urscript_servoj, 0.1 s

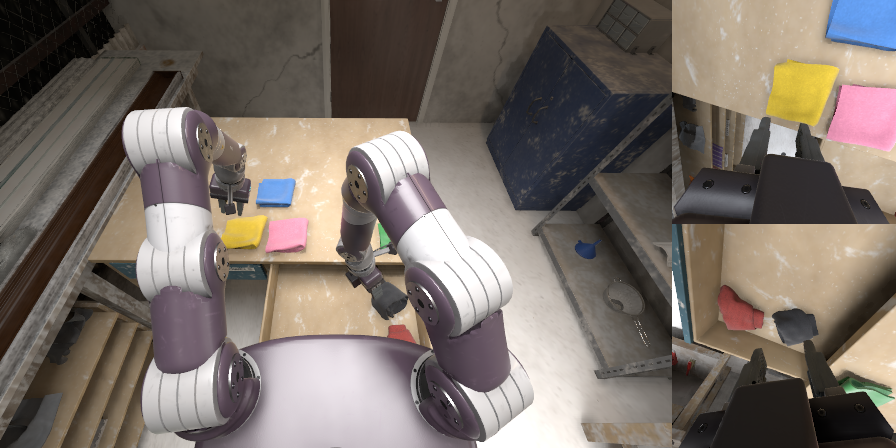R joints -28 40 21 114 -41 18 -54, 329 -96 895, -4 -26 -97, 83 52 -18, 50. L joints 7 56 -16 101 154 -36 -166, 530 302 990, 6 26 -96, 1 -97 -26, 35. Torso joints 785. Base. Head 0 55. Camera 15 1 1650, 57 0 -82, 0 -100 0
servoj([-0.4970, 0.6931, 0.3667, 1.9974, -0.7182, 0.3220, -0.9405]) # right
rq_move(120) # right
servoj([0.1169, 0.9805, -0.2783, 1.7641, 2.6948, -0.6280, -2.9015]) # left
rq_move(161) # left
set_torso([0.785])
set_base([0.000, 0.000, 0.0000])
set_head([-0.0009, 0.9608])

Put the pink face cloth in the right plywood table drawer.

servoj([-0.4981, 0.7077, 0.3319, 1.9614, -0.6185, 0.3515, -0.8996]) # right
set_head([-0.0032, 0.9608])
